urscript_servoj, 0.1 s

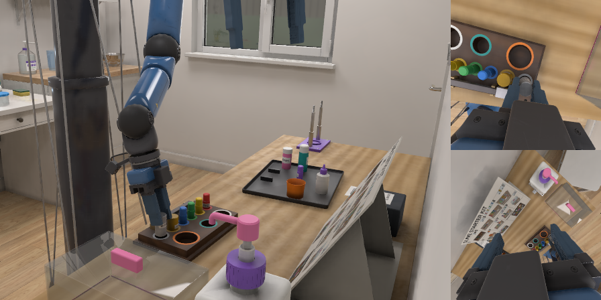R joints -11 60 58 0 -109 33, 731 -84 483, 15 3 -99, -36 -93 -8, 94. L joints -47 20 54 -16 -68 72, 452 -92 73, 27 10 -96, 34 -94 0, 26. Torso joints 845. Base. Camera 1193 -606 517, -69 66 -30, 68 73 4
servoj([-0.1990, 1.0448, 1.0117, 0.0017, -1.9028, 0.5735]) # right
rq_move(0) # right
servoj([-0.8129, 0.3519, 0.9373, -0.2860, -1.1887, 1.2548]) # left
rq_move(185) # left
set_torso([0.845])
set_base([0.000, 0.000, 0.0000])

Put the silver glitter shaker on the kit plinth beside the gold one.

servoj([-0.1988, 1.0452, 1.0108, 0.0021, -1.9023, 0.5734]) # right
servoj([-0.8106, 0.3656, 0.8941, -0.2891, -1.1599, 1.2611]) # left
rq_move(201) # left
set_base([0.000, 0.000, 0.0002])
